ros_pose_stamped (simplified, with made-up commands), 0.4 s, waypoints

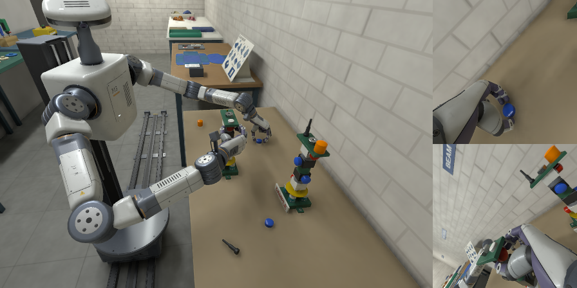R 563 -65 238, -25 97 1, 97 25 -1, 35, tips 15 20 124, 24 70 125, 6 70 125, -10 42 57, -22 41 52. L 711 206 17, 0 0 -100, -100 0 0, 36, tips 15 -21 124, 24 -72 125, 6 -72 125, -10 -40 66, -22 -39 60. Base. Camera 575 -763 669, -7 81 -59, 99 11 3
right_pose: {position: {x: 0.5627, y: -0.0648, z: 0.2382}, orientation: {x: -0.433, y: -0.553, z: -0.434, w: 0.563}}
right_gripper: {position: 0.0346}
right_thumb: {thumb_x: 0.0148, thumb_y: 0.0203, thumb_z: 0.1244}
right_index: {index_x: 0.0238, index_y: 0.0701, index_z: 0.1252}
right_middle: {middle_x: 0.0059, middle_y: 0.0697, middle_z: 0.1253}
right_ring: {ring_x: -0.0097, ring_y: 0.0418, ring_z: 0.0570}
right_little: {little_x: -0.0223, little_y: 0.0413, little_z: 0.0516}
left_pose: {position: {x: 0.7106, y: 0.2064, z: 0.0167}, orientation: {x: 0.709, y: -0.706, z: 0.000, w: 0.001}}
left_gripper: {position: 0.0362}
left_thumb: {thumb_x: 0.0149, thumb_y: -0.0211, thumb_z: 0.1243}
left_index: {index_x: 0.0236, index_y: -0.0722, index_z: 0.1252}
left_middle: {middle_x: 0.0063, middle_y: -0.0725, middle_z: 0.1254}
left_ring: {ring_x: -0.0097, ring_y: -0.0398, ring_z: 0.0658}
left_little: {little_x: -0.0216, little_y: -0.0388, little_z: 0.0596}
base: {forward: 0.0000, left: 0.0000, turn_left: 0.000}

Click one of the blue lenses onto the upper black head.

right_pose: {position: {x: 0.5656, y: -0.0795, z: 0.2385}, orientation: {x: -0.434, y: -0.553, z: -0.434, w: 0.563}}
right_gripper: {position: 0.0144}
right_thumb: {thumb_x: 0.0149, thumb_y: 0.0334, thumb_z: 0.1245}
right_index: {index_x: 0.0238, index_y: 0.0608, index_z: 0.1252}
right_middle: {middle_x: 0.0059, middle_y: 0.0608, middle_z: 0.1253}
right_ring: {ring_x: -0.0097, ring_y: 0.0401, ring_z: 0.0657}
right_little: {little_x: -0.0213, little_y: 0.0392, little_z: 0.0594}
left_pose: {position: {x: 0.7108, y: 0.2064, z: 0.0138}, orientation: {x: 0.709, y: -0.706, z: 0.000, w: 0.000}}
left_gripper: {position: 0.0249}
left_thumb: {thumb_x: 0.0148, thumb_y: -0.0262, thumb_z: 0.1243}
left_index: {index_x: 0.0236, index_y: -0.0649, index_z: 0.1253}
left_middle: {middle_x: 0.0063, middle_y: -0.0648, middle_z: 0.1254}
left_ring: {ring_x: -0.0097, ring_y: -0.0398, ring_z: 0.0659}
left_little: {little_x: -0.0209, little_y: -0.0389, little_z: 0.0589}
base: {forward: 0.0000, left: -0.0001, turn_left: 0.000}
